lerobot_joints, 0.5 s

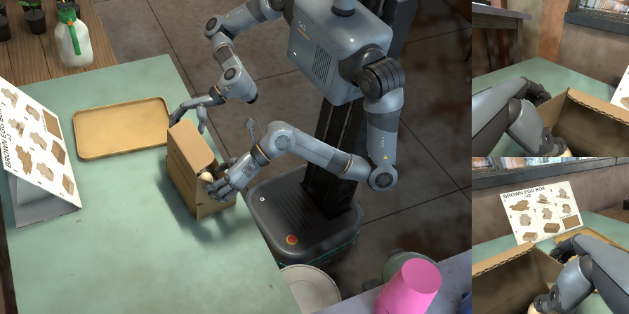R joints 31 43 -63 127 -9 -89 140, 532 -48 943, 53 46 -71, 66 -75 1, 59, tips 17 11 123, 27 85 124, 6 88 124, -16 82 121. L joints -2 27 -25 131 -7 -69 96, 540 152 946, 47 -54 -69, -75 -66 1, 57, tips 17 -12 123, 27 -85 124, 6 -84 125, -16 -85 120. Torso joints 645. Base. Camera 962 914 2080, -35 -54 -76, -87 49 4
{"right_j1.pos": 30.6, "right_j2.pos": 42.6, "right_j3.pos": -62.9, "right_j4.pos": 127.0, "right_j5.pos": -9.5, "right_j6.pos": -89.1, "right_j7.pos": 140.1, "right_grip.pos": 61, "right_thumb_x.pos": 16.9, "right_thumb_y.pos": 11.0, "right_thumb_z.pos": 123.4, "right_index_x.pos": 27.1, "right_index_y.pos": 85.1, "right_index_z.pos": 124.4, "right_middle_x.pos": 5.6, "right_middle_y.pos": 87.8, "right_middle_z.pos": 123.7, "right_ring_x.pos": -15.7, "right_ring_y.pos": 81.9, "right_ring_z.pos": 121.1, "left_j1.pos": -2.4, "left_j2.pos": 26.7, "left_j3.pos": -25.5, "left_j4.pos": 131.4, "left_j5.pos": -7.0, "left_j6.pos": -68.5, "left_j7.pos": 96.3, "left_grip.pos": 59, "left_thumb_x.pos": 16.8, "left_thumb_y.pos": -11.6, "left_thumb_z.pos": 123.4, "left_index_x.pos": 27.1, "left_index_y.pos": -85.5, "left_index_z.pos": 124.5, "left_middle_x.pos": 5.6, "left_middle_y.pos": -84.2, "left_middle_z.pos": 124.7, "left_ring_x.pos": -16.0, "left_ring_y.pos": -85.4, "left_ring_z.pos": 120.5, "t1.pos": 644.6, "forward.pos": 0.0, "left.pos": 0.0, "turn_left.pos": 0.0}

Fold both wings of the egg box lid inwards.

{"right_j1.pos": 29.6, "right_j2.pos": 46.1, "right_j3.pos": -63.0, "right_j4.pos": 129.3, "right_j5.pos": -8.4, "right_j6.pos": -82.7, "right_j7.pos": 137.4, "right_grip.pos": 56, "right_thumb_x.pos": 17.1, "right_thumb_y.pos": 10.4, "right_thumb_z.pos": 123.4, "right_index_x.pos": 27.0, "right_index_y.pos": 79.6, "right_index_z.pos": 124.6, "right_middle_x.pos": 5.6, "right_middle_y.pos": 82.3, "right_middle_z.pos": 124.6, "right_ring_x.pos": -15.7, "right_ring_y.pos": 81.3, "right_ring_z.pos": 121.0, "left_j1.pos": -3.7, "left_j2.pos": 30.1, "left_j3.pos": -24.1, "left_j4.pos": 133.5, "left_j5.pos": 0.2, "left_j6.pos": -65.1, "left_j7.pos": 91.5, "left_grip.pos": 55, "left_thumb_x.pos": 16.9, "left_thumb_y.pos": -12.0, "left_thumb_z.pos": 123.5, "left_index_x.pos": 26.6, "left_index_y.pos": -80.0, "left_index_z.pos": 124.5, "left_middle_x.pos": 5.6, "left_middle_y.pos": -82.5, "left_middle_z.pos": 124.5, "left_ring_x.pos": -16.1, "left_ring_y.pos": -82.1, "left_ring_z.pos": 120.6, "t1.pos": 644.3, "forward.pos": 0.0, "left.pos": 0.0, "turn_left.pos": 0.0}
